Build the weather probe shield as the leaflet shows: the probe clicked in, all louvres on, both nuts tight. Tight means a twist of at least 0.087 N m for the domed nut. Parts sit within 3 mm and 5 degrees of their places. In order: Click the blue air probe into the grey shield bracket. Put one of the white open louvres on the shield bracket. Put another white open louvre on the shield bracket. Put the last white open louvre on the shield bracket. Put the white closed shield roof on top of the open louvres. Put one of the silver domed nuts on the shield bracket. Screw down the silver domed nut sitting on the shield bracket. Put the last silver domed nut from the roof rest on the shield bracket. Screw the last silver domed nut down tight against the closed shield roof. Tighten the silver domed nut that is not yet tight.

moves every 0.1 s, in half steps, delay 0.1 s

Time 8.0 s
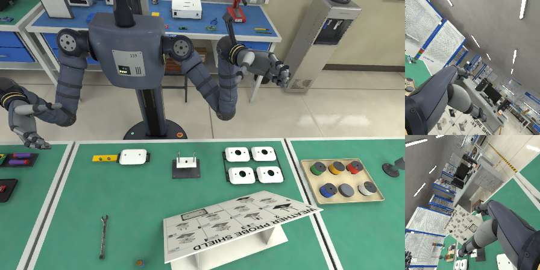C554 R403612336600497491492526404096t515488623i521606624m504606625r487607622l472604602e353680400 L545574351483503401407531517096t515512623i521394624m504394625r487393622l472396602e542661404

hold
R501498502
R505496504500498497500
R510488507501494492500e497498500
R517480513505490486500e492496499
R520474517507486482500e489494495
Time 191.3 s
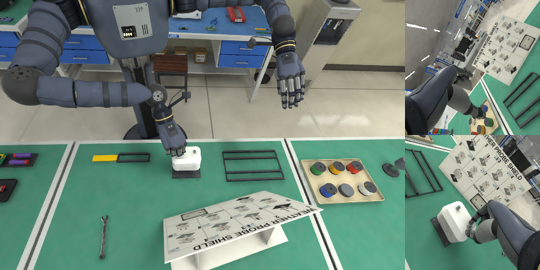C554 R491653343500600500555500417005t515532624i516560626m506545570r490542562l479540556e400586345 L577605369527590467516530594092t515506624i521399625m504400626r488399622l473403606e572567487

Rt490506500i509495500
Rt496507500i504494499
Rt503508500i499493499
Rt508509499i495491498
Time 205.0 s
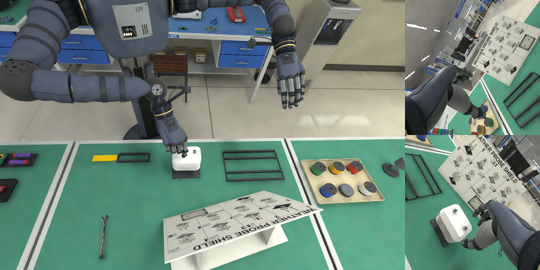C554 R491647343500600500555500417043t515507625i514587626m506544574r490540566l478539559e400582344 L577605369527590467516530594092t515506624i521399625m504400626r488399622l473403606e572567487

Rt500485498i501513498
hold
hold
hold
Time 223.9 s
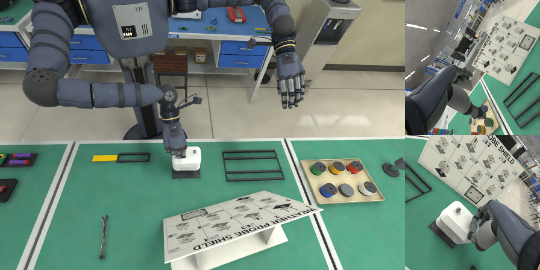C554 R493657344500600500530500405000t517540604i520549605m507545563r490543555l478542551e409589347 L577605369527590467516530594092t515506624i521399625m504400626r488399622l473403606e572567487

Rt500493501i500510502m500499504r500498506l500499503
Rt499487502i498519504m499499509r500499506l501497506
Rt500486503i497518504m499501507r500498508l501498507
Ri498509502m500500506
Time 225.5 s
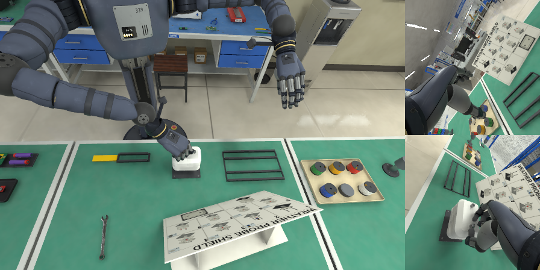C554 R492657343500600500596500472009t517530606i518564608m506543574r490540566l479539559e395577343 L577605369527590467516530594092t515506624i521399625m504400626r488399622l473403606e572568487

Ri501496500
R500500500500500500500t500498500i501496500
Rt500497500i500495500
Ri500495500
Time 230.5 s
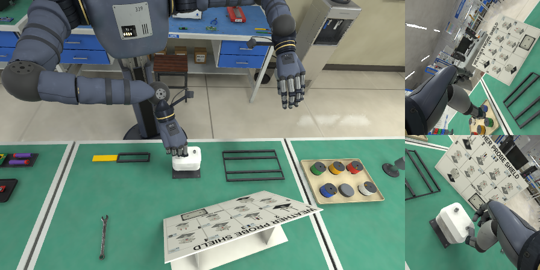C554 R492651343499600500557500418007t517531607i518563608m506543574r490540565l479539558e402582344 L577605369527590467516530594092t515506624i521399625m504400626r488399622l473403606e572567487

R531498502502426499500e493482498
R530502503500426500500e502482499
R530500503500426500500e513476501
R527498500500430497500e521482502
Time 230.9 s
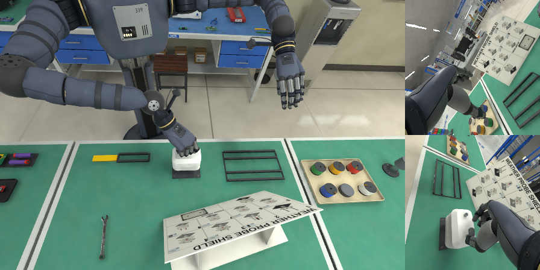C554 R498651343499600500591501459007t517531607i518563608m506543574r490540566l479539560e400578344 L577605369527590467516530594092t515506624i521399625m504400626r488399622l473403606e572568487

R526500498500436497500
R527500500502440499500
R524506502500436500500
R522510503500436500500
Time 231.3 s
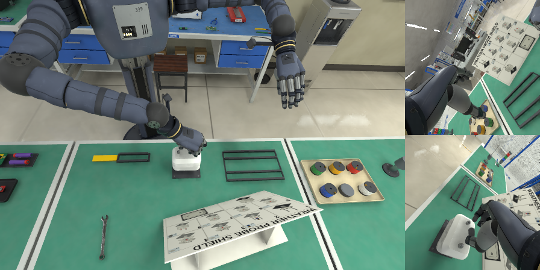C554 R504650343499600500600501506007t517531607i518563608m506543574r490540566l479539560e404579345 L577605369527590467516530594092t515506624i521399625m504400626r488399622l473403606e572567487

R514520502500456497500
R507530502500478497500
R500530500
R500520500498498501500t500505500i500495500
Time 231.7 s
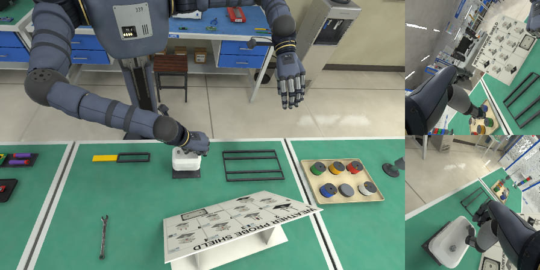C554 R507653344500600500593500537007t517531607i518563608m506543574r490540566l479539560e410589347 L577605369527590467516530594092t515506624i521399625m504400626r488399622l473403606e572567487

R500510500
R500504500i500495500
Rt501498500i501495500
Ri501495500
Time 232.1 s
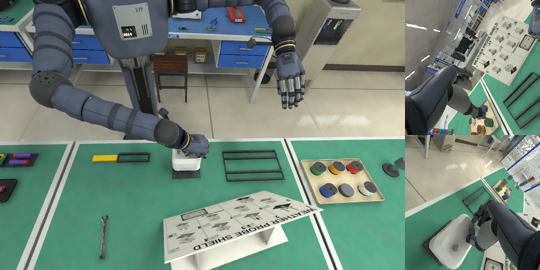C554 R507657344500600500592500538002t517534607i518559608m506543574r490540566l479539560e411591348 L577605369527590467516530594092t515506624i521399625m504400626r488399622l473403606e572567487

Ri500495500
Rt500503498i500497498
Rt501510495i502492494m500500498r500500497l500500498
Rt501516492i503488491m500500497l501500497
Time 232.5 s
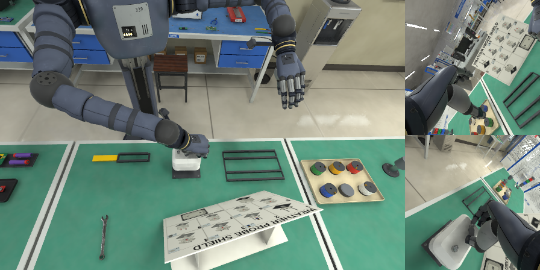C554 R507657344500600500592500538002t518532607i519554608m506543574r490540566l479539560e411591348 L577605369527590467516530594092t515506624i521399625m504400626r488399622l473403606e572567487

Ri503486490m500500497r500500497
Rt502516492i503484490m500500497r500500497l501501497
Rm500500497r500500497
Rm500500497r500500497l500500498
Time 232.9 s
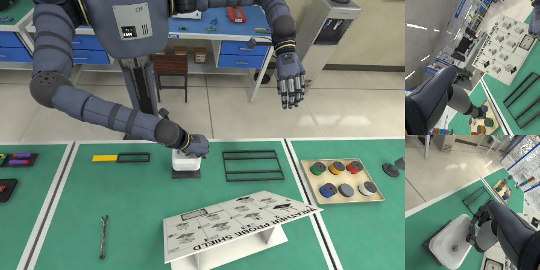C554 R507657344500600500592500538000t518534606i519555608m506543570r490540562l479539556e411591348 L577605369527590467516530594092t515506624i521399625m504400626r488399622l473403606e572567487

Rt501516491m500500497r500501497l500500498
hold
R498500501500504500500m500500497r500501497l500501498
R498500501500518500500e489486495
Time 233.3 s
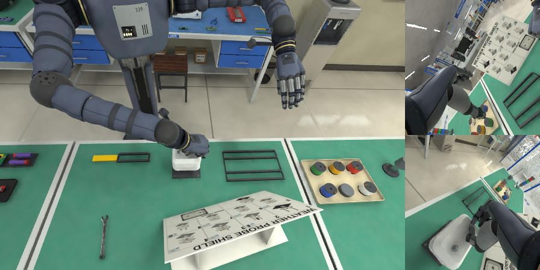C554 R507657344500600500592500538000t518534607i519554609m507543567r490541559l479540553e411591348 L577605369527590467516530594092t515506624i521399625m504400626r488399622l473403606e572567487

R497500500500532500500
R497500500500538500500i504484489m500501498r500501499l500501499
R497500500500540500500e494462492
R498500501500540500500
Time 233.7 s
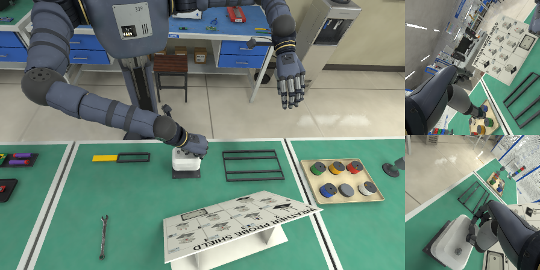C554 R507657344500600500598500520000t518534607i519555609m507544564r490541557l478541552e409587347 L577605369527590467516530594092t515506624i521399625m504400626r488399622l473403606e572567487

R498500501500540500500m500501499r499502499
R498500501500540500500
R498500501500540500500
R498500501500540500500
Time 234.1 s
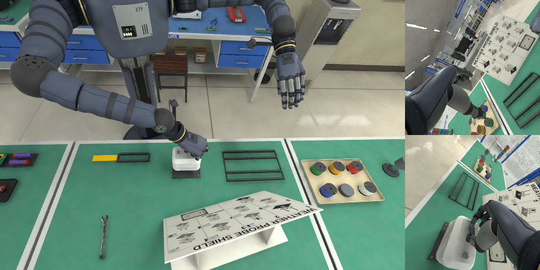C554 R507657343500600500600500490001t518534607i519555609m507545562r490543556l478542551e409579346 L577605369527590467516530594092t515506624i521399625m504400626r488399622l473403606e572567487

R498500501500540500500e511492502
R498500501500540500500
R498500501501540502500
R498500501501540502500
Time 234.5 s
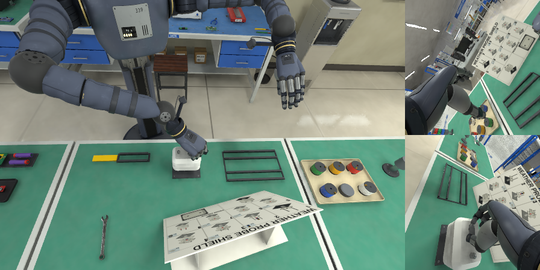C554 R507657343500600500594500465001t518534607i519555609m507545562r490543556l478542551e410577346 L577605369527590467516530594092t515506624i521399625m504400626r488399622l473403606e572568487

R498500501500538500500
R498500501500540500500 L498500501
R498500501500540500500
R500500503501540502500e520504507
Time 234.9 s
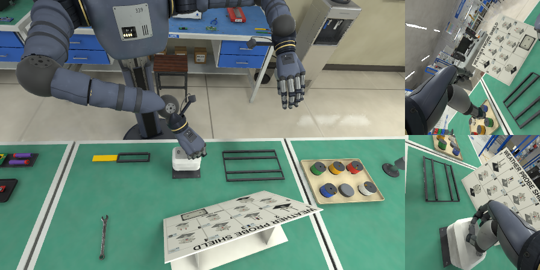C554 R507657343500600500580500440001t518534607i519555609m507545562r490543556l478542551e412580347 L577605368527590467516530594092t515506624i521399625m504400626r488399622l473403606e572568487

R500500503501540502500
R500500503500538500500
R500500503500534500500
R500500503501522502500
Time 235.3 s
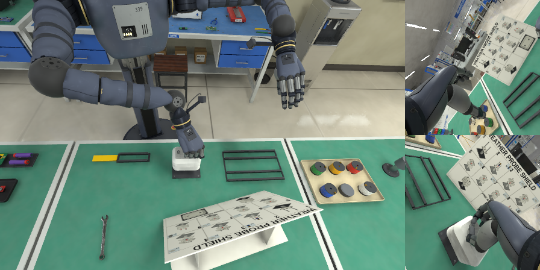C554 R506657343501600500556500417001t518534607i519555609m507545562r490543556l478542551e417581348 L577605369527590467516530594092t515506624i521399625m504400626r488399622l473403606e572567487

hold
hold
R500500503500516500500e514496505
R500500503500532500500
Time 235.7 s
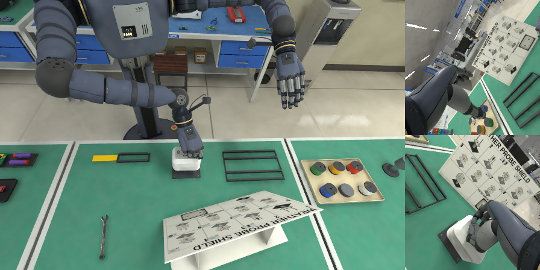C554 R506657343500600500548500412001t517534607i519555609m507545562r490543556l478542551e419582349 L577605369527590467516530594092t515506624i521399625m504400626r488399622l473403606e572567487

R500500503500538500500
R500500503501538502500
R500500503501538502500
R500500503500540500500
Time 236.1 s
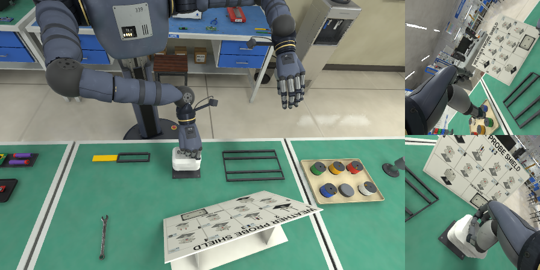C554 R506657343500600500524500403001t517534607i519555609m507545562r490543556l478542551e424583351 L577605369527590467516530594092t515506624i521399625m504400626r488399622l473403606e572567487

R500500503500540500500
R500500503500536500500e530504518
R500500503501524502500
hold
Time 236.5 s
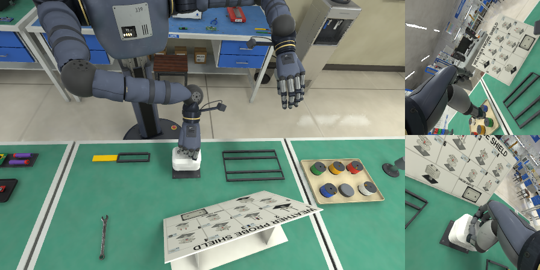C554 R506657343500600500496500400001t517534607i519555609m507545562r490543556l478542551e430585355 L577605369527590467516530594092t515506624i521399625m504400626r488399622l473403606e572567487

hold
hold
Rt502508496i502491494
Rt500501500i500499500
Rt500498500i500501500
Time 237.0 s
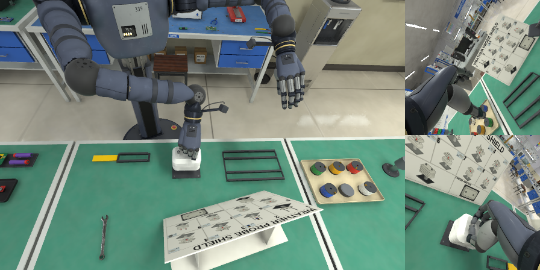C554 R506657343500600500492500400001t517534607i519555609m507545562r490543556l478542551e431585356 L577605369527590467516530594092t515506624i521399625m504400626r488399622l473403606e572567487

Rt500497500i500503500
Rt500496500i500504500
R500500500t500495500i499508499m500499503r500499502l500500502
Rt500499500i499506499m500499506r501496503l500500503
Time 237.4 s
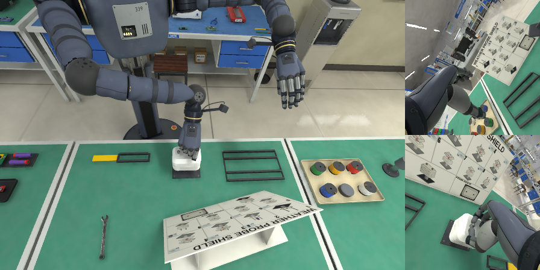C554 R506657344500600500492500400006t517531607i518558609m507545562r490543556l478542551e431585356 L577605369527590467516530594092t515506624i521399625m504400626r488399622l473403606e572567487

Rr500499505l501498505
Rt501502500m500500506r500499503l501499503
Ri500499500m500500506r500500502
R500500500500482500500r500501504l500500502
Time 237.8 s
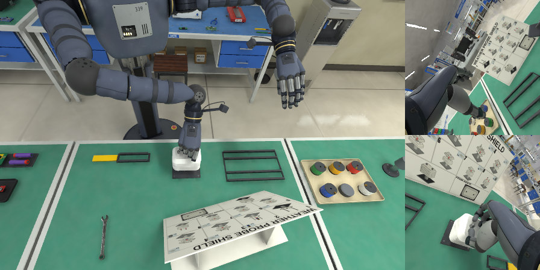C554 R506657344500600500492500400009t517530607i518564608m507544569r490541561l478540556e432585356 L577605369527590467516530594092t515506624i521399625m504400626r488399622l473403606e572567487

R500500500500448500500r500501504
R500500497499424498500m500500501
R500498497500416497500r500500502l500500501e434476467
R500498497502414499500r500499501
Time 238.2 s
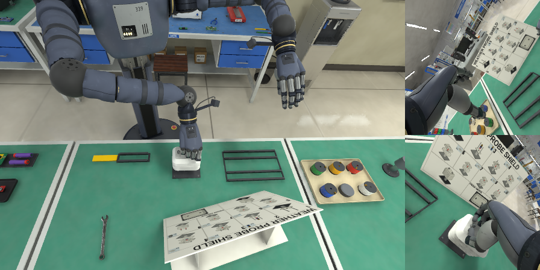C554 R506658344500600500532500405008t518531607i518563608m507544574r490541565l478540558e425584352 L577605369527590467516530594092t515506624i521399625m504400626r488399622l473403606e572567487

R500498500500414500500e443478477
R503498500500414500500r500499501l501499501
R503500500502414499500
R502500499502422499500e481468494 Le500498500
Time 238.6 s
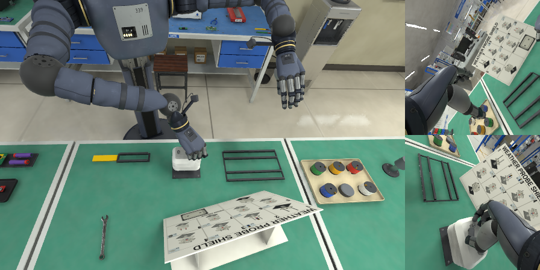C554 R507657344499600500581501442008t518531607i518563608m507544574r490540566l478540559e413579347 L577605369527590467516530594092t515506624i521399625m504400626r488399622l473403606e572568487

R499498498502434499500
R502496499500444497500
R503498500500448497500
R503500500500448500500
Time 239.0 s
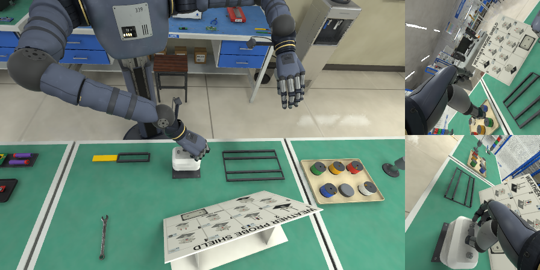C554 R507657344500600500599500486008t518531607i518563608m507544574r490540566l479539559e411575346 L577605369527590467516530594092t515506624i521399625m504400626r488399622l473403606e572568487

R502500499500448500500e487566502
R500500500500444500500e491584509
R500500500500434500500
R500502503500428500500t500504500i501496500
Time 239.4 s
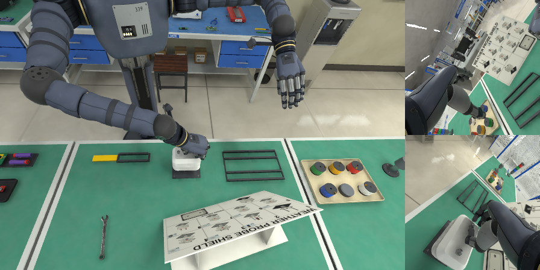C554 R507657344499600500597501525008t518531607i518563608m507544574r490540566l479539559e409587347 L577605369527590467516530594092t515506624i521399625m504400626r488399622l473403606e572567487

R502500503500450497500t500505500i501494500
R501500502499478498500
Rt500498499i501494499
Ri501494500
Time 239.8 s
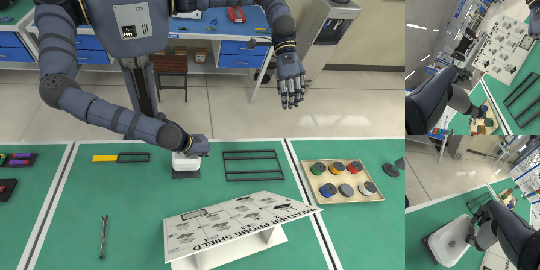C554 R507657344500600500585500553002t518533607i519557608m507544574r490540566l479539559e414594349 L577605369527590467516530594092t515506624i521399625m504400626r488399622l473403606e572567487

hold
Rt500505498i500496497r500500499
Rt501512495i501491493m500500497r500500497l500500498
Rt502516492i503487490
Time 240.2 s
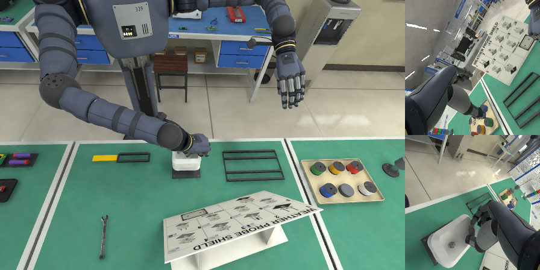C554 R508657344500600500585500553001t518533606i519554608m507544574r490540566l479539559e414594349 L577605369527590467516530594092t515506624i521399625m504400626r488399622l473403606e572567487

Rm500500497r500500497l501500497
R500500500t502516491i504484489m500500497r500500497
Rm500500497r500500497l501501498
Rm500500497r500500497l500500498
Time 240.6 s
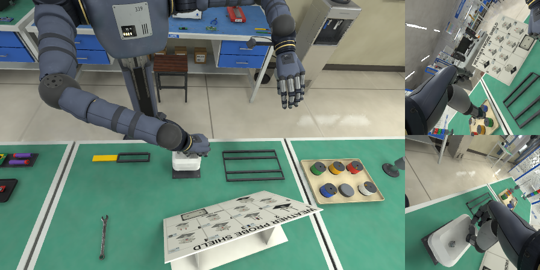C554 R507657344500600500585500553000t518534606i519555608m507544570r490540562l479539556e414594349 L577605369527590467516530594092t515506624i521399625m504400626r488399622l473403606e572567487

hold
Rm500500497r500501497l500500498
hold
R500502497m500500497r500501498l500501498
hold
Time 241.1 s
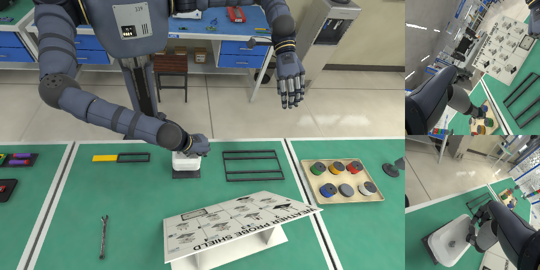C554 R507657344500600500585500553000t518534606i519555608m507544565r490541558l479540553e414594349 L577605369527590467516530594092t515506624i521399625m504400626r488399622l473403606e572567487

Rm500501498r500501498
hold
Rt501516491r499501499l500501499
R500502497500508500500
R500502497500524500500
